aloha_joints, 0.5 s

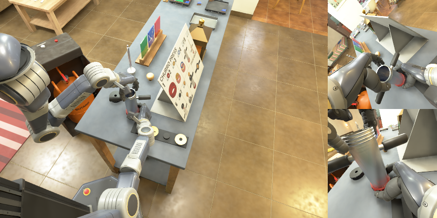R joints -39 40 -38 27 106 -24 -30, 351 340 19, -48 61 -63, 77 64 4, 60, tips 15 12 124, 23 87 128, 6 86 125, -10 43 56, -22 42 51. L joints -39 -15 58 129 -1 -87 24, 350 347 167, 1 -1 -100, -79 -61 0, 62, tips 15 -8 124, 24 -86 126, 6 -86 125, -10 -40 66, -21 -40 59. Torso joints 713. Base. Camera 309 -202 874, 19 50 -84, 95 -31 3
[-0.689, -0.254, 1.010, 2.253, -0.023, -1.513, 0.419, 0.65, 0.015, -0.008, 0.124, 0.024, -0.086, 0.126, 0.006, -0.086, 0.125, -0.010, -0.040, 0.066, -0.021, -0.040, 0.059, -0.689, 0.698, -0.657, 0.470, 1.847, -0.421, -0.528, 0.62, 0.015, 0.012, 0.124, 0.023, 0.087, 0.128, 0.006, 0.086, 0.125, -0.010, 0.043, 0.056, -0.022, 0.042, 0.051, 0.713, 0.000, 0.000, 0.000]

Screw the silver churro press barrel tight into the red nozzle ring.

[-0.728, 0.274, 0.933, 1.968, -0.944, -1.935, 1.142, 0.65, 0.015, -0.008, 0.124, 0.024, -0.086, 0.126, 0.006, -0.085, 0.125, -0.010, -0.040, 0.065, -0.021, -0.040, 0.059, -0.690, 0.699, -0.657, 0.470, 1.848, -0.421, -0.527, 0.46, 0.016, 0.049, 0.115, 0.022, 0.079, 0.128, 0.006, 0.058, 0.117, -0.011, 0.042, 0.056, -0.021, 0.041, 0.052, 0.713, 0.000, 0.000, 0.000]
